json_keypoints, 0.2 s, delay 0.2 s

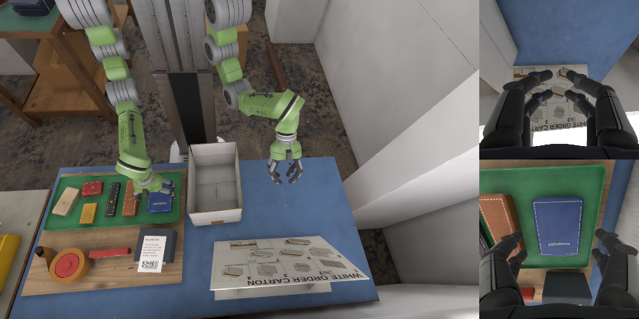R 471 -94 877, 0 0 -100, 1 100 0, 113, tips 18 -65 147, 18 64 147, -18 65 147, -18 -65 146. L 499 371 1033, 44 9 -89, -1 99 10, 20, tips 18 18 147, 18 -18 146, -18 -18 146, -18 18 146. Base. Camera 786 160 1713, -47 8 -88, 8 100 5
{"right": {"points": [471.8, -93.1, 996.8, 470.8, -160.4, 877.2, 471.9, -26.9, 876.5], "thumb": [18.0, -65.1, 146.9], "index": [18.4, 64.4, 147.1], "middle": [-18.4, 64.7, 147.0], "ring": [-18.4, -65.1, 146.4]}, "left": {"points": [446.2, 359.7, 1140.0, 498.8, 390.8, 1034.8, 499.1, 351.3, 1030.8], "thumb": [18.2, 17.9, 146.8], "index": [18.4, -17.9, 146.2], "middle": [-18.4, -18.1, 146.3], "ring": [-18.4, 18.0, 146.4]}, "base": [0.0, 0.0, 0.000]}

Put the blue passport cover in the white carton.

{"right": {"points": [471.9, -93.2, 951.0, 471.2, -160.5, 831.2, 472.4, -26.8, 830.7], "thumb": [18.0, -65.1, 146.5], "index": [18.4, 64.7, 147.0], "middle": [-18.4, 65.0, 146.9], "ring": [-18.4, -64.9, 147.2]}, "left": {"points": [446.5, 359.8, 1139.9, 499.1, 391.0, 1034.7, 499.3, 351.2, 1030.6], "thumb": [18.3, 18.1, 146.5], "index": [18.4, -18.2, 146.3], "middle": [-18.4, -18.4, 146.4], "ring": [-18.4, 18.0, 146.5]}}
